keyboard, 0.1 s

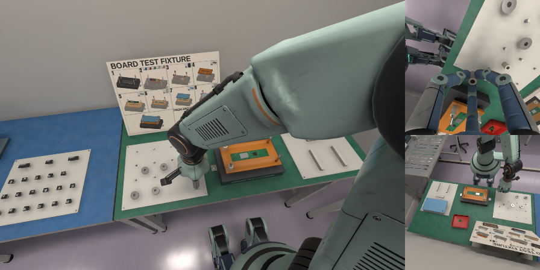R -26 556 210, 0 100 0, -17 0 99, 10, tips 0 -13 145, 11 6 145, -12 6 146. Base. Head -10 56. Camera 643, 0 83 56, 100 0 0

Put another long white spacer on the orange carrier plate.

> d17 r18 w4 x10
